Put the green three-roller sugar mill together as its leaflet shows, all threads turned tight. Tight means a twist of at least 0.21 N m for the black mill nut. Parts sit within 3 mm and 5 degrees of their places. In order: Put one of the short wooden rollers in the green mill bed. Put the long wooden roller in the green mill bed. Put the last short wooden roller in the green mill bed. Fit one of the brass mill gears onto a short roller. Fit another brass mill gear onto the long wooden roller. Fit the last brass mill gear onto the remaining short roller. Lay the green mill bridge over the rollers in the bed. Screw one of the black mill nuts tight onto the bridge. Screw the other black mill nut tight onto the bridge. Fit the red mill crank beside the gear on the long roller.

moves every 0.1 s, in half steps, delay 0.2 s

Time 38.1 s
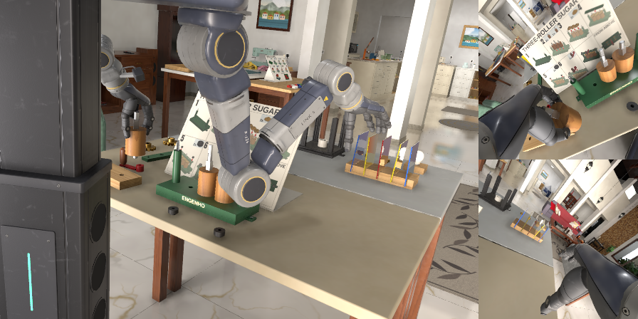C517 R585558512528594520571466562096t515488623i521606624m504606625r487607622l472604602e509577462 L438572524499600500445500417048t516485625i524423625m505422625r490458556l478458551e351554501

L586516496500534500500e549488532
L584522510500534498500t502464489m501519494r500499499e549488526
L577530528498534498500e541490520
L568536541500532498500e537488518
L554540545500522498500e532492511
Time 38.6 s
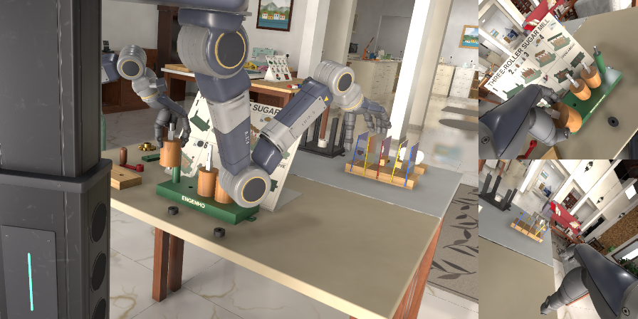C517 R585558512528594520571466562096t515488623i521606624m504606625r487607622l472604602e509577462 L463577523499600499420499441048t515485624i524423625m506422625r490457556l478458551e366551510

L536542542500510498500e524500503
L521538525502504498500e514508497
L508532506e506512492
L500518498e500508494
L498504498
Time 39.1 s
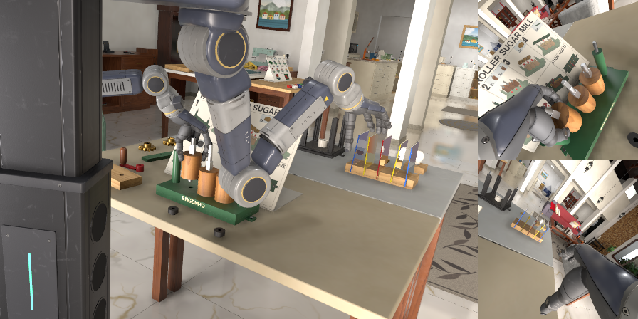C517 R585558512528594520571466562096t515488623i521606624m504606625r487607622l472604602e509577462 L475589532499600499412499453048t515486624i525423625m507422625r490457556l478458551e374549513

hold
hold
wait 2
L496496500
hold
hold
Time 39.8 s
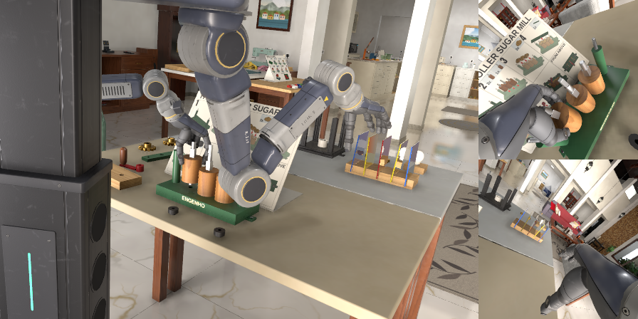C517 R585558512528594520571466562096t515488623i521606624m504606625r487607622l472604602e509577462 L475590532500600500412499453048t515486624i525423625m507422625r490457556l478458551e375550512

hold
L498498496
L500500494502500498500
L500504494
L498506498t504464490i497519496
L498508498
L498508498
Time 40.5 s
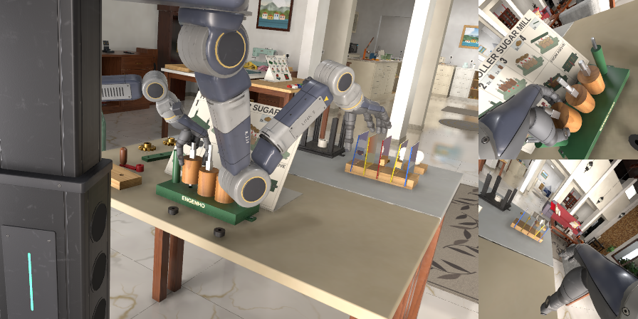C517 R585558512528594520571466562096t515488623i521606624m504606625r487607622l472604602e509577462 L475591532500600501412500453048t515486624i525423625m507422625r490457556l478458551e374551511

L498508498
L498508498
L498508498
L498508498
L498506498
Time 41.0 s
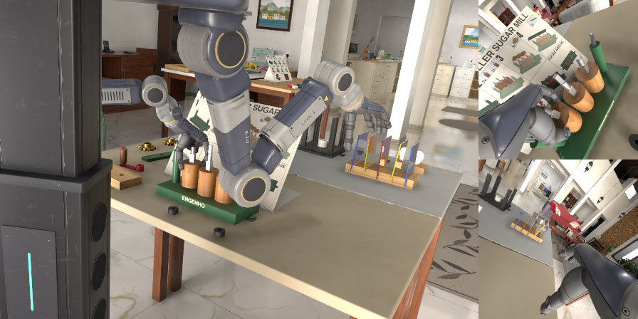C517 R585558512528594520571466562096t515488623i521606624m504606625r487607622l472604602e509577462 L475594532500600500412500453048t516486624i524423625m507423625r490457556l478458551e374553510

L498502498
hold
hold
L496502498t502474495i498513498m499513497
Lt500492499i499504499m500504499
L498500498t500501500i500499500m500499500
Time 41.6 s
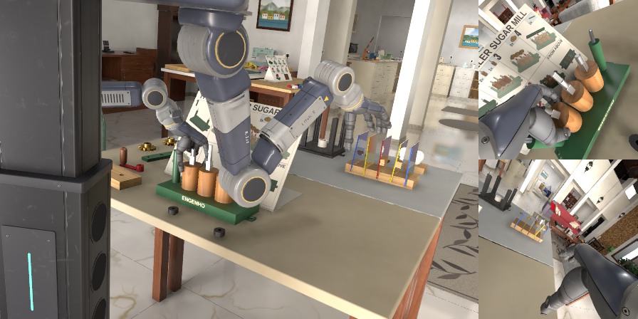C517 R585558512528594520571466562096t515488623i521606624m504606625r487607622l472604602e509577462 L475596532500600500412501453048t516486624i524423625m507422625r490457556l478458551e374553510

Lt500502500i500498500m501498500
Lt500503500i500497500m501497500
Lt500504500i500496500m500496500r500500501
Lt500512500i500488500m500488500r500501502l500501501
Lt499509500i500491500m499491500r500502506l501502506
Lt499505500r500501504l500502504
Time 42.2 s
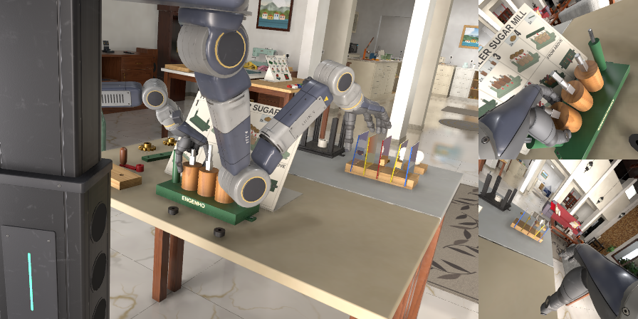C517 R585558512528594520571466562096t515488623i521606624m504606625r487607622l472604602e509577462 L475596532500600500412500453056t516490624i524419625m507418625r490457556l478458551e374553510

Lr500501506l501502504
Lt500499500r500501505l501501503
Ll501501503
Lr500500502
L496496498r500500501l500500501
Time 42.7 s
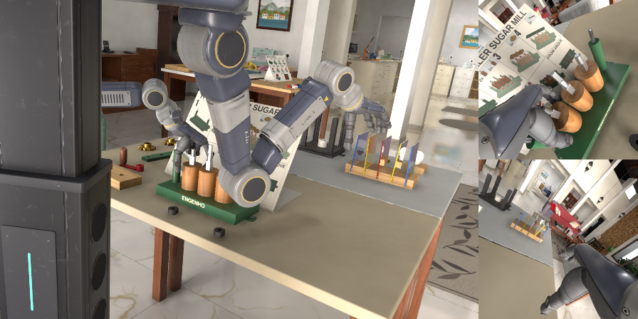C517 R585558512528594520571466562096t515488623i521606624m504606625r487607622l472604602e509577462 L475596532500600500412500453073t515498624i524410625m506410625r490460563l479461556e374553510

Ll500499501
L498496498
hold
Ll500500501
hold
hold
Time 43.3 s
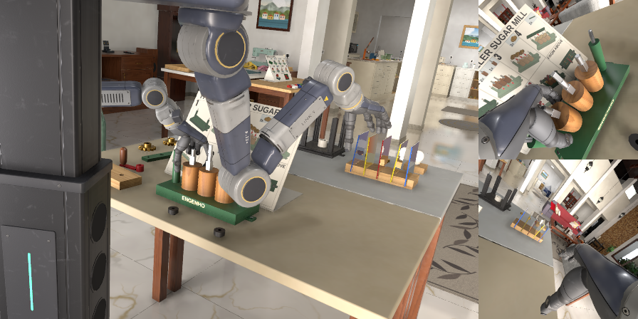C517 R585558512528594520571466562096t515488623i521606624m504606625r487607622l472604602e509577462 L475595532500600500412500453072t515497624i524410625m506410625r490460566l478461559e374553510

R492522500 L498476498
R484546503 L496452500
R472552509502500502500 L488446509500498500500e493474518
R459548516504498504500 L475446519e483472517
R443540525506498504500 L453442530502496500500e465476510
R428532533506500506500 L430440537504494500500e450478504
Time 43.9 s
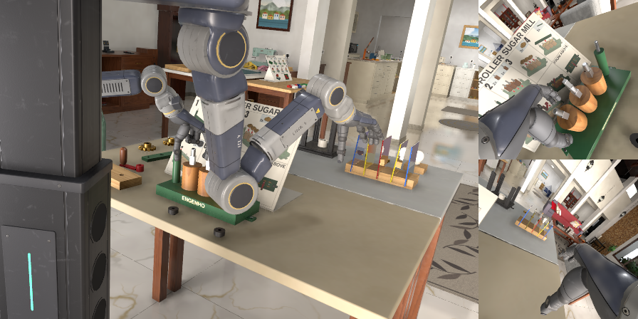C517 R581567514526594521571466562096t515488623i521606624m504606625r487607622l472604602e502579457 L474586534500600501412501452072t515497624i524410625m506410625r490460566l478461560e374550512

R418524536506500506500 L414450536506492502500e438484495
R414520538506498506500 L406460534508490502500e433492483
R416516540506498506500 L401472529510488502500e427498473
R416514540506498506500 L399480525510488502500e426502463
R416514540506498506500 L397486523510490502500e428506455
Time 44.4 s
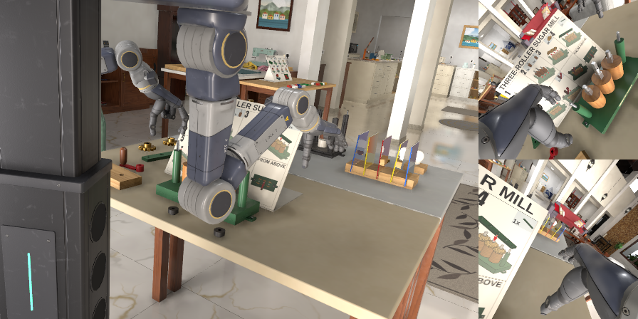C517 R562575523522594526572467561096t515488623i521606624m504606625r487607622l472604602e490582448 L455573543500600505415502447072t515497624i524410625m506410625r490460566l478461560e359545512

R420512538506498506500 L397488521510490502500e430506449
R434510531 L397490521508490502500e434506445
R451506522 L397490521508490500500e441504441
R473504511 L397488523510490500500e445504437
L397488523510490502500e453502438
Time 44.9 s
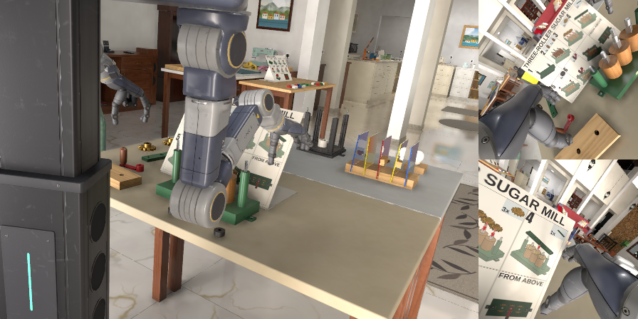C517 R539579534517594530573468560096t515488623i520606624m504606625r487607622l472604602e487582442 L423569551497599515422507438072t515497624i524410625m506410625r490460566l478461560e339547498

L399486525510490502500e461500440
L399486525510490500500e467500442
Ri501499500 L399486525510488500500e471500445
R500498498 L399486527512488501500e476500449
L397488527510490500500e480500451
